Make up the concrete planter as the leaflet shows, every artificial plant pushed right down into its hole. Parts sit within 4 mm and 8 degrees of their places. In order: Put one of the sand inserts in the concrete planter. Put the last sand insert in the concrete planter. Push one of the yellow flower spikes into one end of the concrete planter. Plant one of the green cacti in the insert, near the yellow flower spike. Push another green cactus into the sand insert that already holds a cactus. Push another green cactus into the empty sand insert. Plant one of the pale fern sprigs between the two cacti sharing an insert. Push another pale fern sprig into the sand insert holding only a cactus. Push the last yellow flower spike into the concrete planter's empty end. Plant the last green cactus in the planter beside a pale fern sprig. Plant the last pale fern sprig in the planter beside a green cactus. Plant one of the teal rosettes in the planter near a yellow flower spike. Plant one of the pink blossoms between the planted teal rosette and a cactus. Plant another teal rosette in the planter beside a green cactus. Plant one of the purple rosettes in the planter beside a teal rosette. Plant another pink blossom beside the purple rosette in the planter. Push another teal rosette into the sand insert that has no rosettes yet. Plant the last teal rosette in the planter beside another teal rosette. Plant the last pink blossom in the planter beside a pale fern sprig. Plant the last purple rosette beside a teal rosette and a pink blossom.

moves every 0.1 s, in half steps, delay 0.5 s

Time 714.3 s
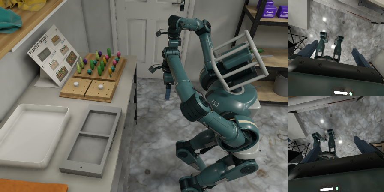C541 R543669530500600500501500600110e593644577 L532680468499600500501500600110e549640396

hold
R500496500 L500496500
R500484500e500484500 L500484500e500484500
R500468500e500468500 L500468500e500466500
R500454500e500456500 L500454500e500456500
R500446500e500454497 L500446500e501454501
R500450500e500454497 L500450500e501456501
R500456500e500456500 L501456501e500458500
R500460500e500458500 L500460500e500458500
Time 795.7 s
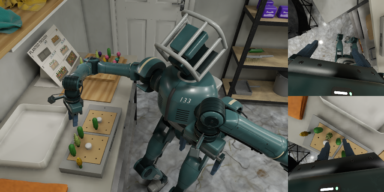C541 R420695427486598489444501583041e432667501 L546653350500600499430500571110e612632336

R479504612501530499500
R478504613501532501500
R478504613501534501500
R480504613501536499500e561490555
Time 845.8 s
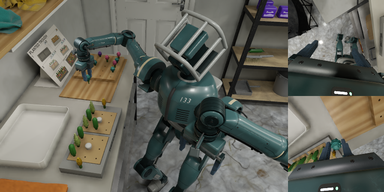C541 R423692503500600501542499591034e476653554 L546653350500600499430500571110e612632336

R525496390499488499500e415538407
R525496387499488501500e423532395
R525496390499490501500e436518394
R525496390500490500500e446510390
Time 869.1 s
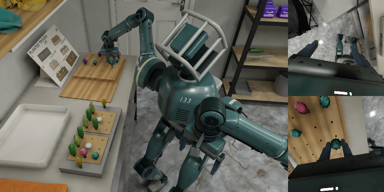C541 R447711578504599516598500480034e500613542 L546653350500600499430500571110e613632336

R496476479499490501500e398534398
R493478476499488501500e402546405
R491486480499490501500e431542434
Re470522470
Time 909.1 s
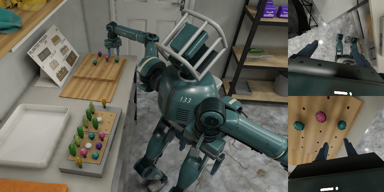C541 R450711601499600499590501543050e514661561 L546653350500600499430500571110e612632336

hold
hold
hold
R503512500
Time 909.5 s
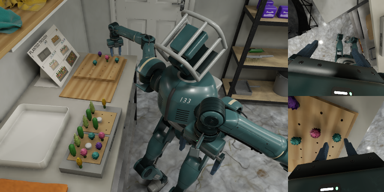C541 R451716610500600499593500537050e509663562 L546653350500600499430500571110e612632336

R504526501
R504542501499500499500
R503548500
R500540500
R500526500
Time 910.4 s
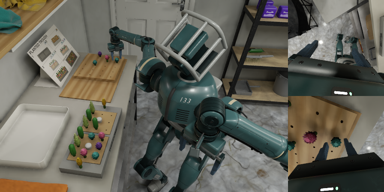C541 R452725610500600499593500537050e509667562 L546653350500600499430500571110e612632336

R500500500500500500460
R500500500500500500460
R500500500500500500462
hold
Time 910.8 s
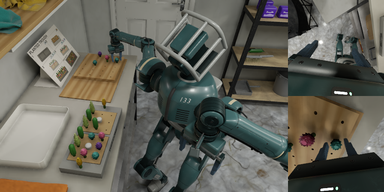C541 R452727610500600499593500537050e509669562 L546653350500600499430500571110e612632336

hold
R500496500
R500484500
R499466499
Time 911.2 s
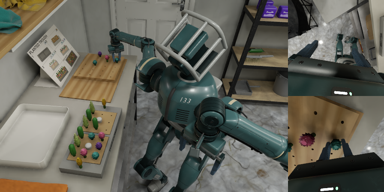C541 R452727610500600499593500537034e509669562 L546653350500600499430500571110e612632336

R499444496
R499432490500498500500
R496442465500494500500e521476499
R491460438500490500500e533488499
R487478411500488500500e540496497
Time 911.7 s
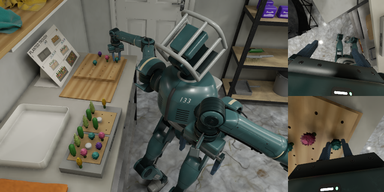C541 R452725610500600499593500537034e509668562 L546653350500600499430500571110e612632336

R484486397499486499500e535496496
R483492387499484499500e525500497
R481492388497482500500e518518499
R483492387497480500500e510530501
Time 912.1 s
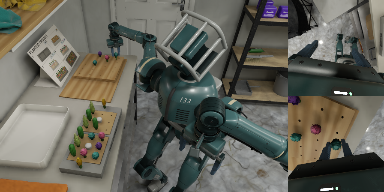C541 R451713605500600500592500540034e511662562 L546653350500600499430500571110e612632336

R483492390497480500500e499520501
R481492388499478499500e490508501
R480492387500478500500e483502503
R483494387500476500500e475502503
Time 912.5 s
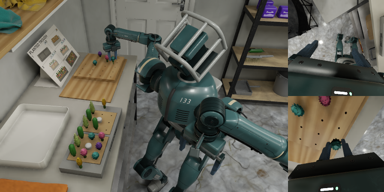C541 R448710584500600500587499549034e518661561 L546653350500600499430500571110e612632336

R483492387497476500500e465500504
R481492388497476500500e455500503
R480492387497474500500e442500504
R481492388499474499500e434498499
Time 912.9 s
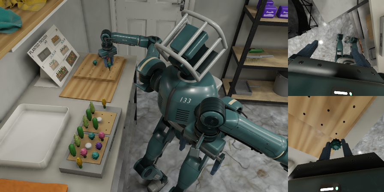C541 R444708561500600500578499562034e519665561 L546653350500600499430500571110e612632336

R483492390500474500500e431478496
R486492387499474501500e425468490
R489492387497474500500
R491490387497476500500
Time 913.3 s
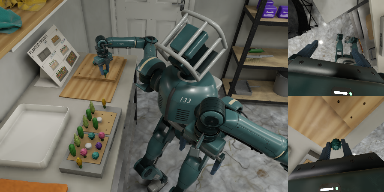C541 R441706538500600500567500575034e512665562 L546653350500600499430500571110e612632336

R496492388500476500500
R503492390500476500500
R507492388500476500500
R513492391497476500500
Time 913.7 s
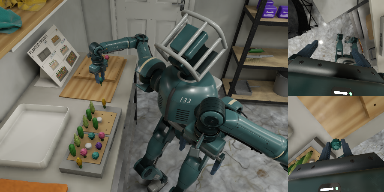C541 R437704514500600500551500586034e497661561 L546653350500600499430500571110e612632336

R520492390497478500500
R527492391500480500500
R532492394500480500500
R538492394499480499500
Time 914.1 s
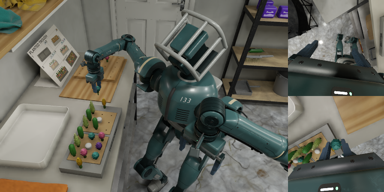C541 R437702491500600500536500593034e478660555 L546653350500600499430500571110e612632336

R544494397499482499500e422510400 Le501500501
R542512407499484501500
R541532419499486501500
R531558443499488499500
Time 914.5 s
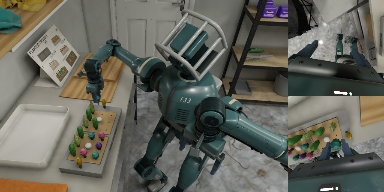C541 R441701468500600501521499598034e457662542 L546653350500600499430500571110e612632336

R516568470499490499500
R506558489
R503536497500496500500
R501518499
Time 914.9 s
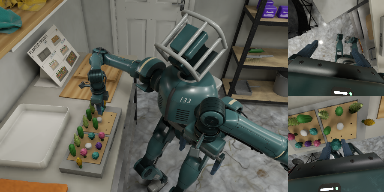C541 R450702447499600500508500600034e440664522 L546653350500600499430500571110e612632336

hold
hold
hold
R500508503499500501500
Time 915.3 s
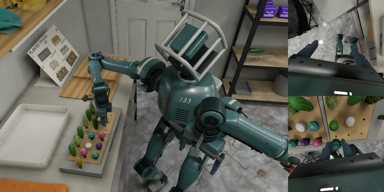C541 R453713441500600500502500600034e436668514 L546653350500600499430500571110e612632336

R503516503
R501522501
R500524500
R500526500
R500528500
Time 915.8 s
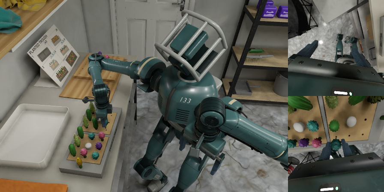C541 R453715441500600500501500600034e436669514 L546653350500600499430500571110e612632336

R500526500
R500522500
R500512500
hold
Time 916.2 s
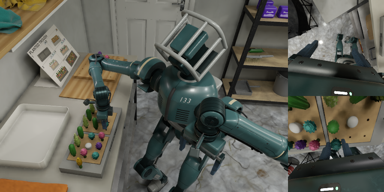C541 R453720442499600500501500600034e437670515 L546653350500600499430500571110e612632336

hold
R500506500500500500510
hold
hold
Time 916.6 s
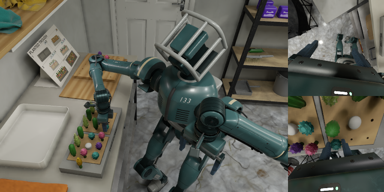C541 R453724442499600500501500600034e437672515 L546653350500600499430500571110e612632336

hold
R500496500
R500480500
R499460501500502500500
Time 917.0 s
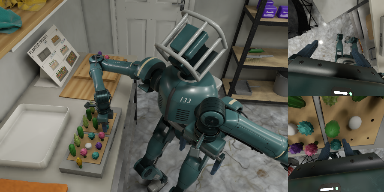C541 R453725442499600500501500600043e437672515 L546653350500600499430500571110e612632336

R497430503500504500500
R496408507500506500500
R492400517500508500500
R483404531500510500500
R472436554500510500500
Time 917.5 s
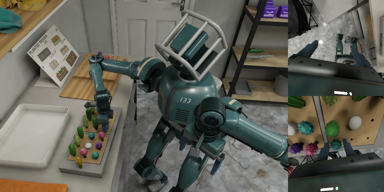C541 R453723442499600500501500600044e437672515 L546653350500600499430500571110e612632336

R461472574500510500500
R456500589501510499500
R456510600501512499500
R459514603500514500500
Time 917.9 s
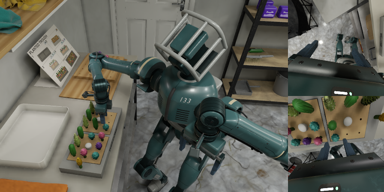C541 R452706443499600499505501600044e437667516 L546653350500600499430500571110e612632336

R462514606500514500500e591492585
R462514606501514501500e589496569
R463514605501514501500e585498556
R465514606503514500500
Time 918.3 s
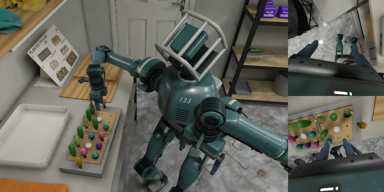C541 R445698457499600499513501599044e446664530 L546653350500600499430500571110e612632336

R466514605500514500500
R466514605500516500500
R466514605500516500506e559496523
R466514608503514500500e548504517
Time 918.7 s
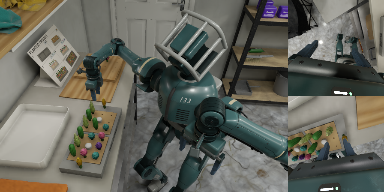C541 R437701479499600499522502597044e464662548 L546653350500600499430500571110e612632336

R466514605503512500500
R466514605501514501500
R465512606501514501500
R466512605500512500500e511500503
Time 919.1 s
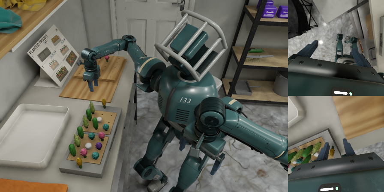C541 R430704501500600499532502595044e481660557 L546653350500600499430500571110e612632336

R466514605500512500500e504504501
R466516605501510501500e493502499
R466518602503510500500e484500496
R470518592503508500500e482506496
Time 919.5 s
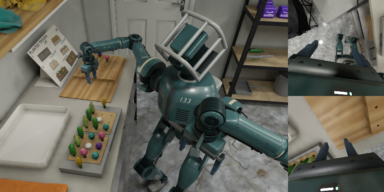C541 R423707524500600499542501591050e489660559 L546653350500600499430500571110e612632336

R473518578501506501500
R480516554
R487514530500502500500
R493508510
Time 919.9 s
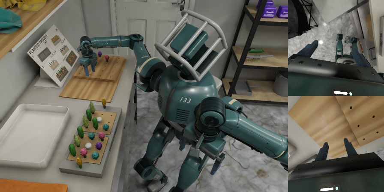C541 R416710546500600499549501587050e490660560 L546653350500600499430500571110e612632336

hold
R500500500
hold
B499500500
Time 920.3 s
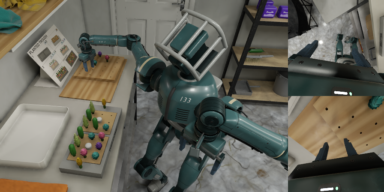C541 R411714563500600499553501585050e486661559 L546653350500600499430500571110e613632336

B496496499
B489489498
B481480497
B474473497
B470469496
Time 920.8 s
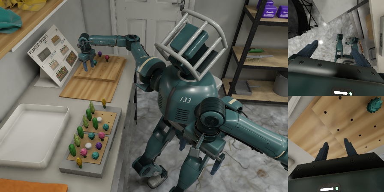C541 R410715564500600499554501584050e485661558 L546653350500600499430500571110e613632336

B469468496
B469469496
B473472497
B478477497
